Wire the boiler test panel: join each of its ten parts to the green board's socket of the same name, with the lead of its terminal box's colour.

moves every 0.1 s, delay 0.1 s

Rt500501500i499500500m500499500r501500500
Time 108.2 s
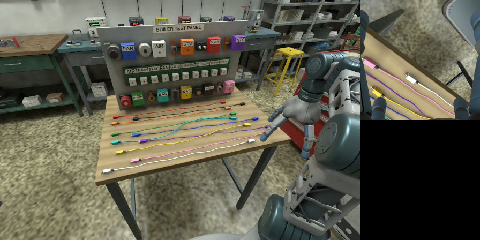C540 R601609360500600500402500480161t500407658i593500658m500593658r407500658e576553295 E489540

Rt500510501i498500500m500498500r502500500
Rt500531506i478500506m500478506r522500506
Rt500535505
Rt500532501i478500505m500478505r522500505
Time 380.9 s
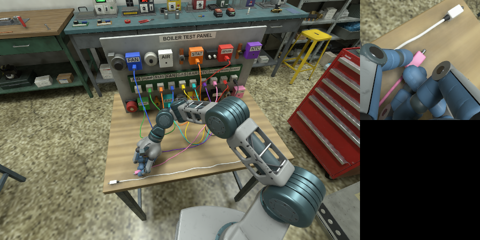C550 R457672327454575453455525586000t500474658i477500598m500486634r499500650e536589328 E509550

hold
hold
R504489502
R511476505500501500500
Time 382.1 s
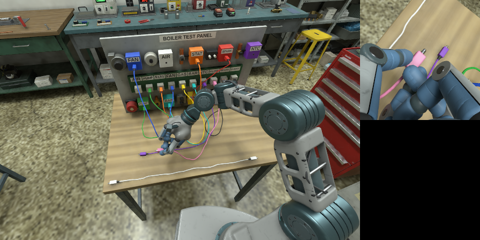C550 R487646340439576475491525596000t500474658i477500598m500485634r500500650e564569313 E509550

R551485519499517499500
R552487519499518500500e530491477
R553490519500518500500e528493476
R553492519500518499500e525494478
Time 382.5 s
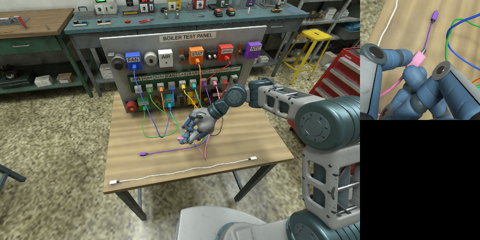C550 R509640348435576491517526595000t500474658i477500598m500485634r500500650e578563302 E509550

R553494520500517499500e523495483
R553495521500517500500e522497484
R554497520500518500500e521500486
R553499520499519499500
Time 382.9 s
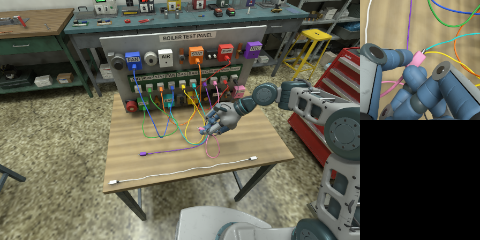C550 R532637357435576508540525588000t500474658i477500598m500485634r500500650e588561294 E509550

R552501521499518499500
R552503523500518500500
R552505524500518500500
R551506524500519499500
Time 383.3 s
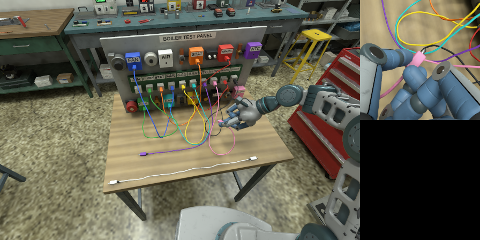C550 R554638367440576524562526574000t500474658i477500598m500485634r500500650e595562290 E509550

R548508526500519499500
R547510527500519500500
R546512530500518500500
R544514533500519499500e510513509
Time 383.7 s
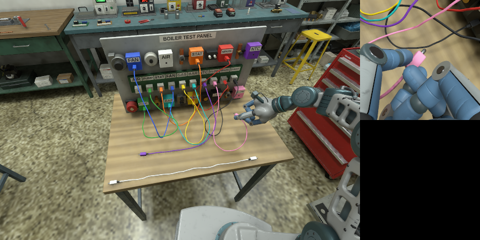C550 R572641377447576537578526557000t500474658i477500598m500485634r500500650e601564291 E509550

R539517536500519499500
R533518539501519499500
R526520545501516499500
R519521548500513500500
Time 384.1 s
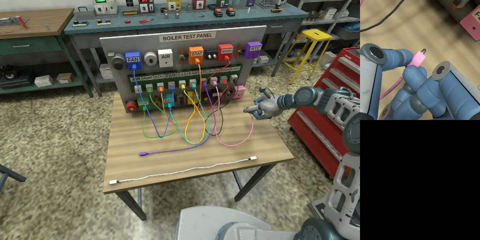C550 R591649394461577551591526531000t500474658i477500598m500485634r500500650e605569298 E509550

R510521551500508500500
R501519552
R494513545
R491507533
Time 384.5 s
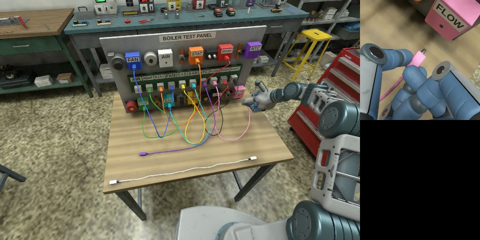C550 R595657415466577554594527522000t500474658i477500598m500485634r500500650e607579314 E509550

R493502517e496511512
R496500506
hold
hold
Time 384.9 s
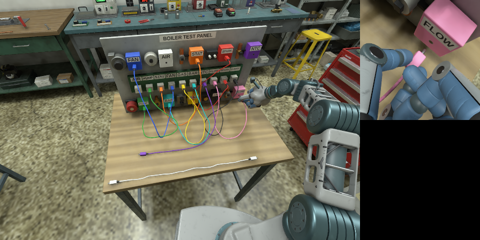C550 R593658422466577554594526522000t500474658i477500598m500485634r500500650e605584322 E509550

hold
R499499505
R498499509
R497500510
R498500508
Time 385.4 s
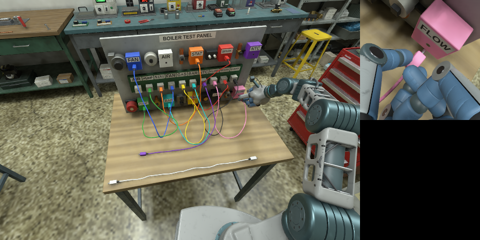C550 R593658424466577554594526522000t500474658i477500598m500485634r500500650e605585323 E509550

R499500506
R499500506
R498500506
R498500505500501500500
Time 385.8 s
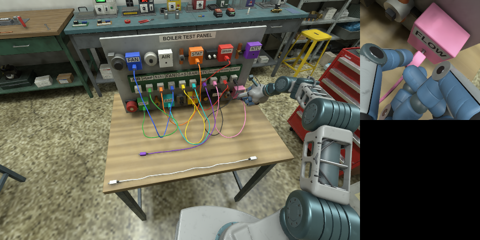C550 R592658426466577554594526522000t500474658i477500598m500485634r500500650e604586326 E509550

R499500503
R499500503
hold
R499500504
R498500507
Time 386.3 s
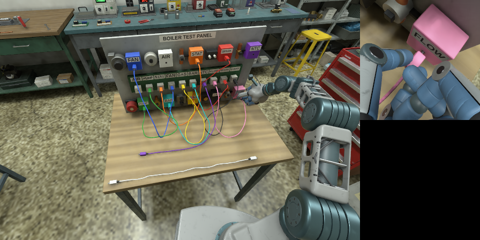C550 R592658427466577554594526522000t500474658i477500598m500485634r500500650e604586326 E509550

R498501508
R498501508
R498500509
hold
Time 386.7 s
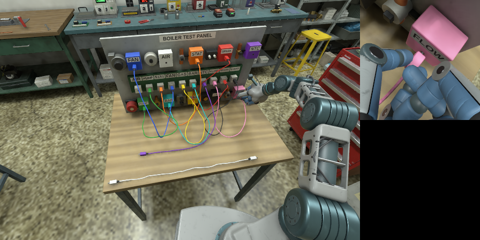C550 R592658427466577553594526522000t500474658i477500598m500485634r500500650e604586327 E509550

R498501508
R498501509
hold
R497501510
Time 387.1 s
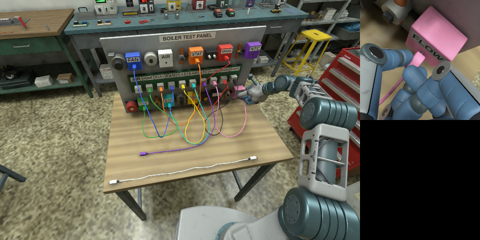C550 R592658428465577553594526522000t500474658i477500598m500485634r500500649e604587328 E509550

hold
hold
R499500502
R500499497
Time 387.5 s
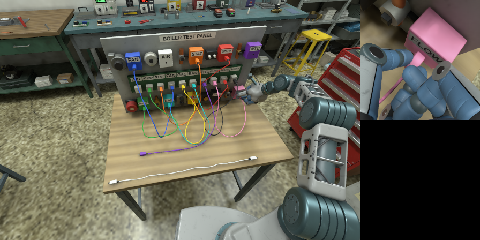C550 R592658428466577554594526522000t500474658i477500598m500485634r500500649e604587328 E509550

R500499497
hold
hold
R500500498t500494498r503500498
Rt500486497r504500498
